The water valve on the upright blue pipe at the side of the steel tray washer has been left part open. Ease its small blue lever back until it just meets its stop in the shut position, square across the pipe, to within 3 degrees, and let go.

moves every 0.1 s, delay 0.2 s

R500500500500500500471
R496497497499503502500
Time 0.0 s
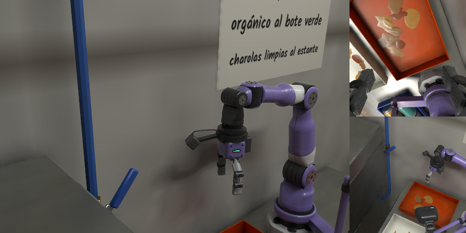C518 R529598426500600500476500597082

R491493494496507504500
R489492492495508505500
R490493493496507505500
R491494494496506504500
R491494494496506504500
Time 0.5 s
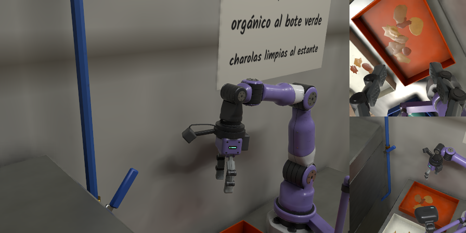C518 R525595423493600495487504599052

R493495495496506504500
R493495495496506503500
R493494495496506503500
R492494495495506503500
R491493493495507504500
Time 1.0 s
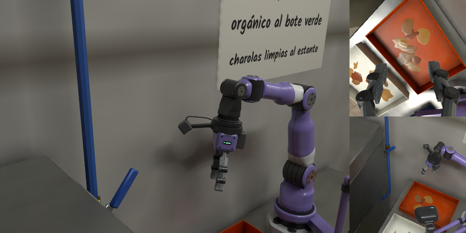C518 R520592420485598490498510599053

R481486486489514507500
R468477478481522511500
R463472474476525511500
R462471473474525511500
R461472472473524509500
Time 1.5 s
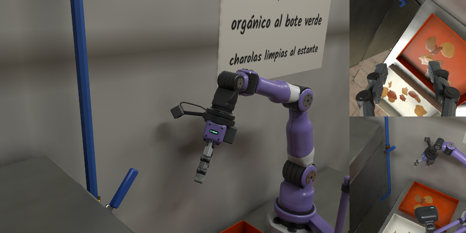C518 R508582411466590472524537590053

R461474472472521508500
R462479473473517506500
R465485475476513505500
R471492479482509504500
R477499483488505502500
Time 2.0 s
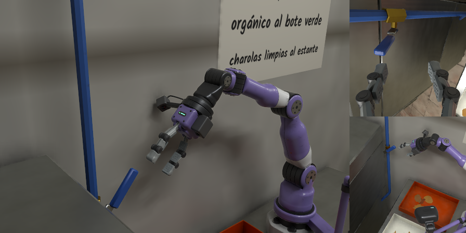C518 R486570395441564450544577546053

R483504487494502501500
R488507491
R493506494
R496504496
R498502498
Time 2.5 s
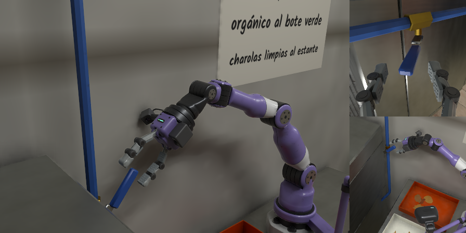C518 R479572390439559447545581539053

hold
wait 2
R500500500500500500460
R500500500500500500460
R500500500500500500460
hold
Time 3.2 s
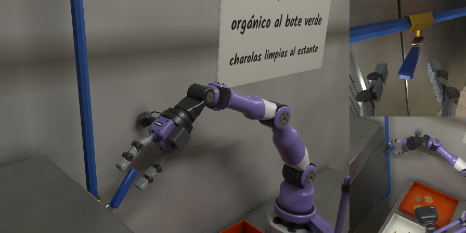C518 R479573389439559447545581538052

R500500500500500500460
R500500500500500500469
hold
hold
R500501500499500501500
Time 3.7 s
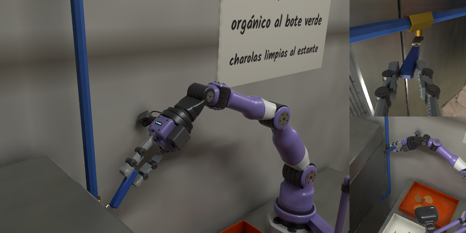C518 R479572389439559448545580539022

R501503501497500503500
R503506503495500505500
R507510506494500507500
R509514508492500509500
R510517509492500509500
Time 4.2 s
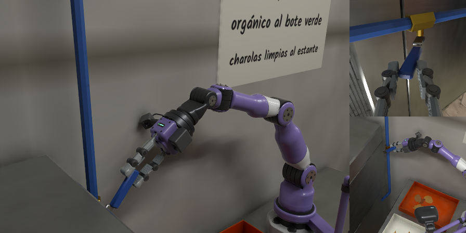C518 R480574390434549443537587532023

R510519509493500508500
R510521509493500508500
R509523508493500508500
R507523507493500508500
R506524506494500507500
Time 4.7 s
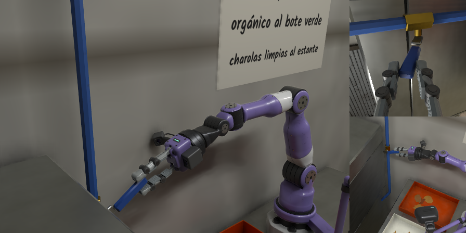C518 R483580393426524437518597516021

R505524504495500506500
R504523503495500505500
R503522502496500504500
R502520502498500503500
R501518501499500501500
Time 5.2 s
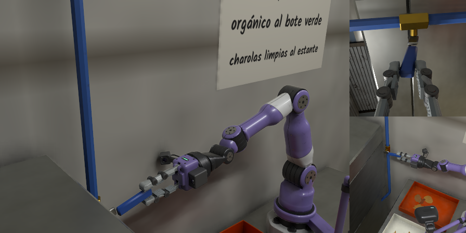C518 R485587395424505435504600503019

R501515501
hold
hold
R500515500500500500500
R500517500498500503500
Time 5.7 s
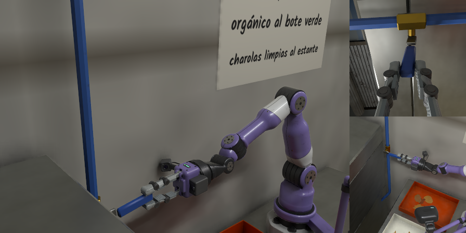C518 R485588395424502435502600502019

R500518500497500503500
R499517500497500503500
R499516500498500502500
R499514500
R499513500501500499500
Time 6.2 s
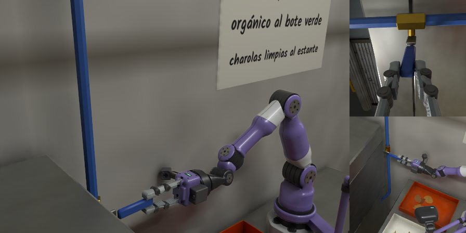C518 R485591395425490435492599494019

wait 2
R499508500501500499540
R500504500500500500540
R500502500500500500540
R500501500500500500540
R501500501500500500540
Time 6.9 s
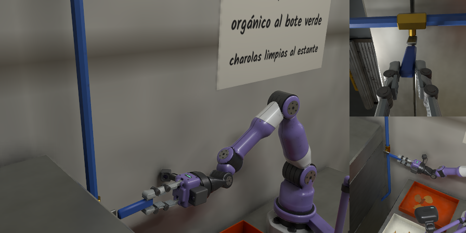C518 R485591395425489435492599493020

R503499503500500500540
R511499509500500499526
R518498516501500498500
R523494520504500496500
R525490520506500494500
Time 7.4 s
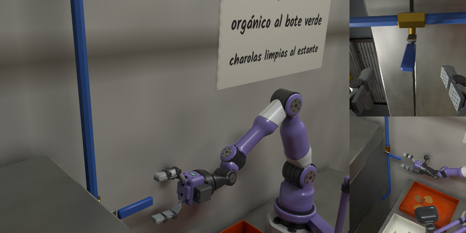C518 R490591399424491435494600494082

R521488518506500494500
R515488513504500495500
R508492507502500497500
R502497502501500498500
hold
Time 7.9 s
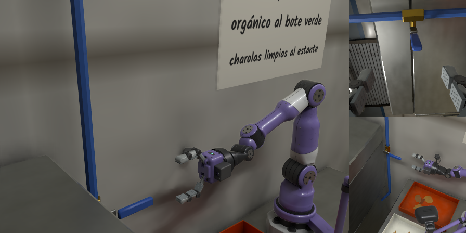C518 R500585407424503435503600502081

hold
hold
hold
hold
hold
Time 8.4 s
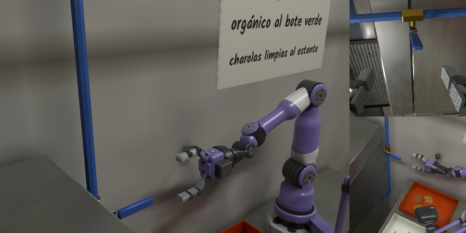C518 R500585407424504435503600503081

hold
hold
hold
hold
hold
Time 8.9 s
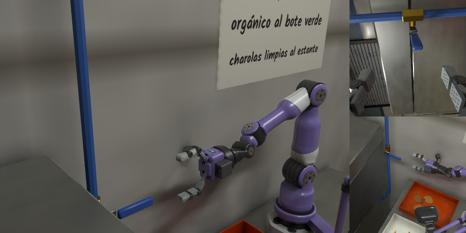C518 R500585407424504435503600503081

done
